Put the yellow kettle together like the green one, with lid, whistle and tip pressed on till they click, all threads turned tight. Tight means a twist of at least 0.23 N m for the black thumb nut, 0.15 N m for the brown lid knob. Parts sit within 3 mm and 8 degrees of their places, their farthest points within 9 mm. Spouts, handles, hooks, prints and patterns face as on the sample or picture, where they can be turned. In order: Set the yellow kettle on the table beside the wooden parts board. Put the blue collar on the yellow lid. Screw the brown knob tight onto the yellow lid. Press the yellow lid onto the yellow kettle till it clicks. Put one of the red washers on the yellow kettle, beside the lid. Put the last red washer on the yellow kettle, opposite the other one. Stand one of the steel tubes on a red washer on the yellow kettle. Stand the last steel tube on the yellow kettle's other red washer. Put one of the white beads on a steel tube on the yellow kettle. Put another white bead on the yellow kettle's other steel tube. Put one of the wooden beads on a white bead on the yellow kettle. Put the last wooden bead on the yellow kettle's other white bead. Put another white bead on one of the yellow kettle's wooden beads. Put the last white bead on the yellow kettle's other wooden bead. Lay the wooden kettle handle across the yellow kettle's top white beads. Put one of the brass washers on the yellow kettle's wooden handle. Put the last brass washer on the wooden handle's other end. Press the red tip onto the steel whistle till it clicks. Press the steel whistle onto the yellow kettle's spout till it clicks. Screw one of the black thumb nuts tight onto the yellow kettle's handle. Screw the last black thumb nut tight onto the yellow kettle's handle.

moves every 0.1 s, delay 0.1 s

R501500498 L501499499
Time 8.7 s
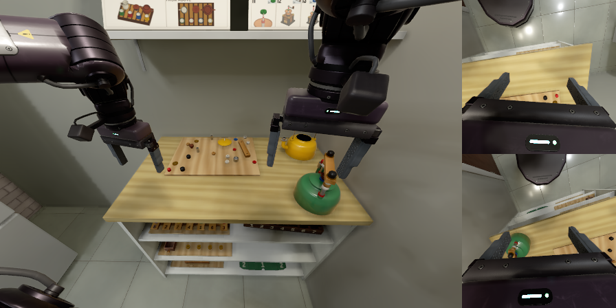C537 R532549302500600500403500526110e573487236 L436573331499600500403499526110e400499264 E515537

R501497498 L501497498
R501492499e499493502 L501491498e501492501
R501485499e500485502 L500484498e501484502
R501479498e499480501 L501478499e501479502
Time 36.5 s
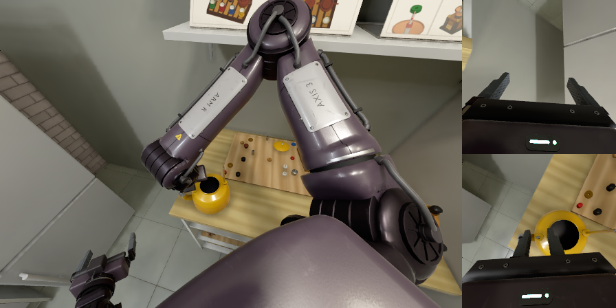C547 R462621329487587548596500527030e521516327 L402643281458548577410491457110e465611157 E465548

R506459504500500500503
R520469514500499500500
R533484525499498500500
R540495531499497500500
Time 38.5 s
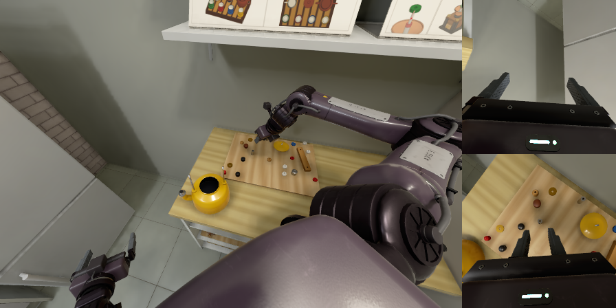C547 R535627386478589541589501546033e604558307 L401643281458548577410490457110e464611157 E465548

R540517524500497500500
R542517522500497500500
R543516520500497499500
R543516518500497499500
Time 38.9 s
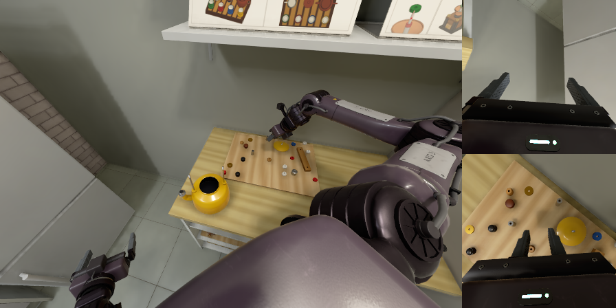C547 R554635397477589539587500550033e605558306 L401643281458548577410490457110e464611157 E465548

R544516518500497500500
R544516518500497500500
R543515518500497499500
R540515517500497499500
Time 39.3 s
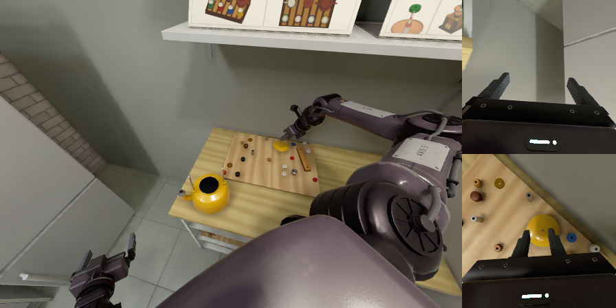C547 R573643405475590537584501554033e602556309 L401643280458548577410490457110e464611157 E465548

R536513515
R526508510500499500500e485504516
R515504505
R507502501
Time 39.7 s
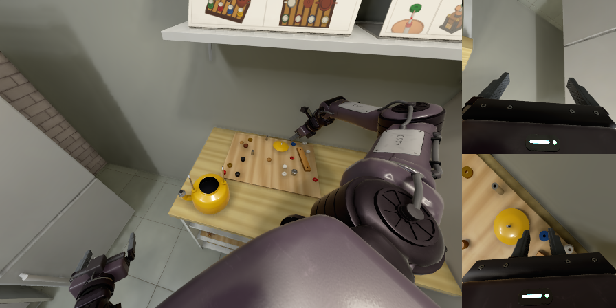C548 R588648412474590536582501557033e596555317 L401643280458548577410490457110e463611156 E465548

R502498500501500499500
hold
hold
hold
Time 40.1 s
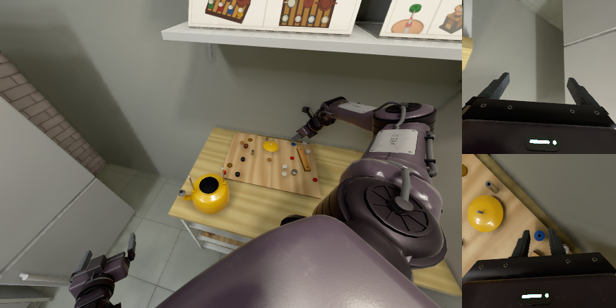C547 R590649413475590536582500558033e595556318 L401643280458548577410490457110e464611156 E465548

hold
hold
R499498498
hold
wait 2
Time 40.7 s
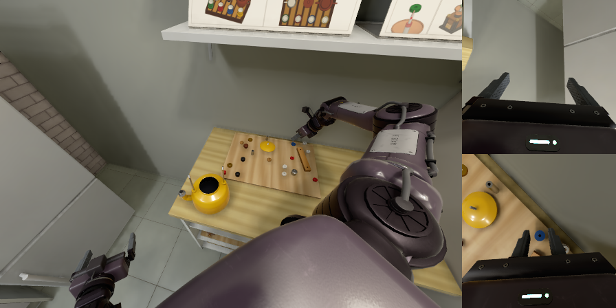C547 R590649413475590536582500558033e595556318 L401643280458548577410490457110e464611156 E465548

R500506498
R499514498
R499516499
R499515499
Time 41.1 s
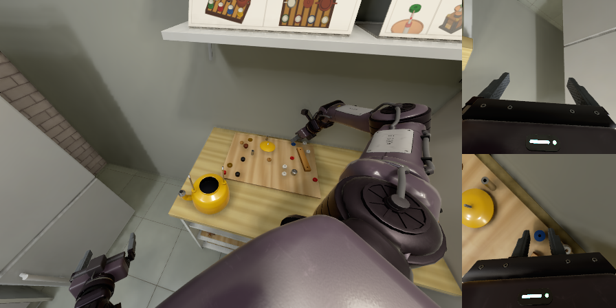C547 R590653413475590536582500558033e594556319 L401643280458548577410490457110e463611157 E465548

R500513499
R500510498
R500505498
hold
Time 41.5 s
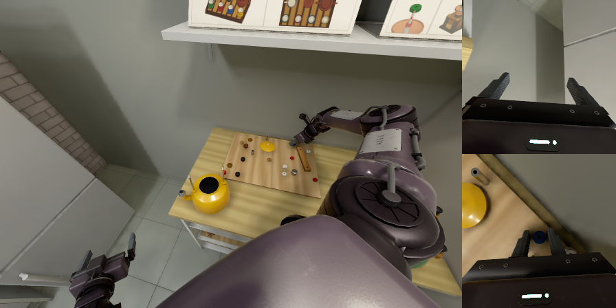C547 R590659413475590536582500558033e592559321 L401643280458548577410490457110e464611156 E465548

hold
R499498499500500500487
hold
hold
hold
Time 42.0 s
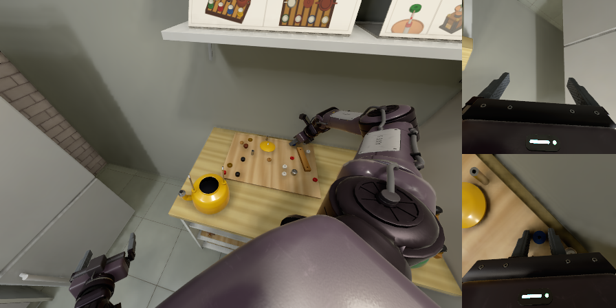C547 R590659413475590536582500558031e591559321 L401643280458548577410490457110e464611156 E465548

R500499498
hold
R500499498500500500495
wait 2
R500491498
R498483498
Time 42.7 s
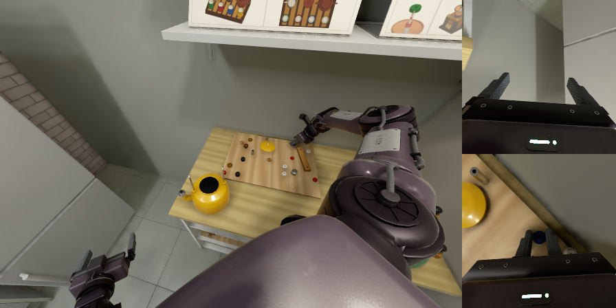C547 R590659413475590535582500558025e591559321 L401643280458548577410490457110e464611156 E465548

R491473497
R482469494
R469479490
R457492487
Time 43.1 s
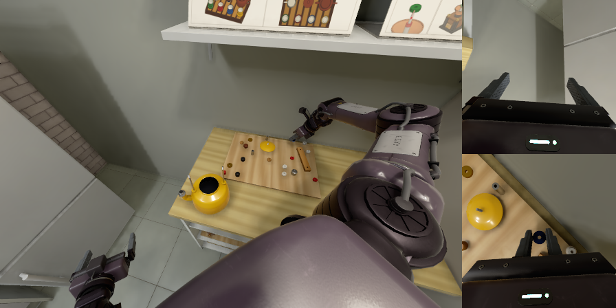C547 R585648412475590536582500557025e596556317 L401643280458547577410490457110e463611156 E465548

R452499486
R452500486
R457500487
R463500488
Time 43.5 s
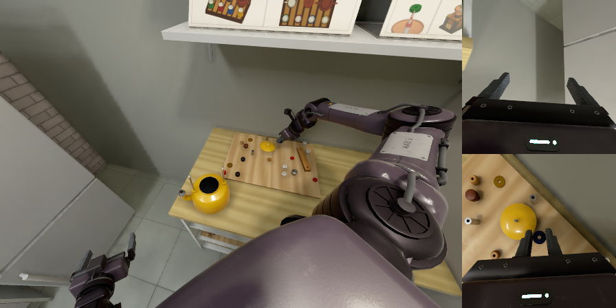C547 R564648406475590536582500558025e598555314 L401643280458548577410490457110e464611156 E465548

R473499491
R483499494
R492499497
hold
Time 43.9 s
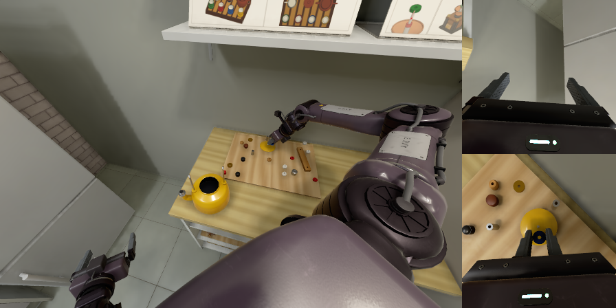C547 R554648404475590536582500558025e598555315 L401643280458548577410490457110e464611157 E465548

hold
R497500503
R494500507
R493501508
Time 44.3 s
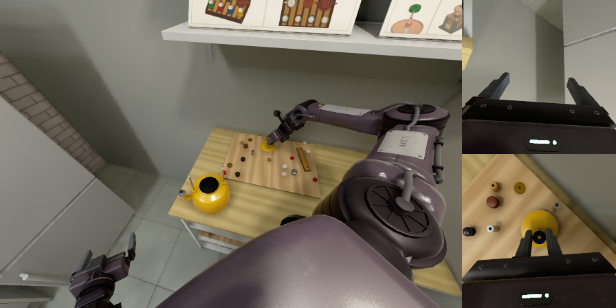C547 R553649405475590536582500558025e597555316 L401643280458547577410490457110e464611157 E465548

R494501507
R497502504
R499502501
R500502499
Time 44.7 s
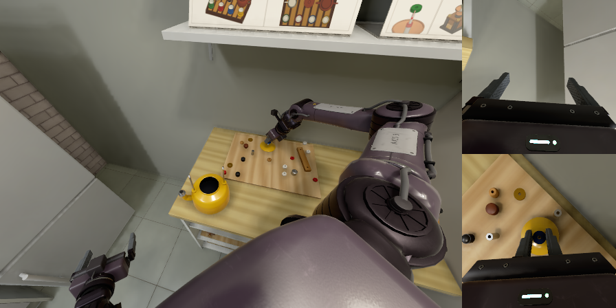C547 R551650408475590536582500558025e594555319 L401643280458548577410490457110e464611156 E465548

R500502498
R500503498
R499504499
hold
